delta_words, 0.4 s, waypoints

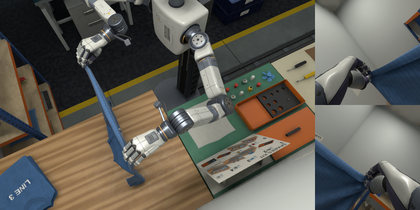R -345 813 580, -50 72 -48, -51 -70 -50, 0, tips 16 47 121, 20 62 126, 3 59 126, -13 53 122, -28 55 109. L -135 812 182, -59 72 -37, 61 69 38, 0, tips 18 -46 121, 23 -60 125, 4 -57 125, -12 -53 122, -28 -55 109. Base. Camera 2201, -4 91 42, 100 4 0

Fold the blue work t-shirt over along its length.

R right 40 down 40 away 20 tipaway 0t503522488i500479492m501491496r500500500l500501500 L right 40 down 40 away 20 tipaway 0t502479489i498518493m501507496r500499500l500499500 B500500500
